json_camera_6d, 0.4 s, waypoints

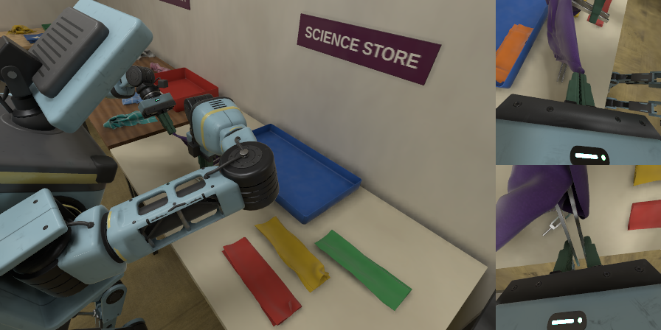R -128 16 855, -2 78 62, 67 47 -58, 22. L -263 -119 955, 49 87 5, -70 42 -57, 2. Base. Camera 714, 2 -79 -62
{"right": {"position": [-0.128, 0.016, 0.855], "rotation": [0.746, -0.402, 0.531, 0.666, 0.474, -0.576], "gripper": 0.022}, "left": {"position": [-0.263, -0.119, 0.955], "rotation": [0.517, -0.246, -0.820, -0.703, 0.425, -0.571], "gripper": 0.002}, "base": [0.000, 0.000, 0.000]}

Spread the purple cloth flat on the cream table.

{"right": {"position": [-0.128, 0.016, 0.855], "rotation": [0.752, -0.398, 0.526, 0.659, 0.478, -0.581], "gripper": 0.014}, "left": {"position": [-0.263, -0.119, 0.955], "rotation": [0.517, -0.247, -0.820, -0.702, 0.425, -0.571], "gripper": 0.000}, "base": [0.000, 0.000, 0.000]}
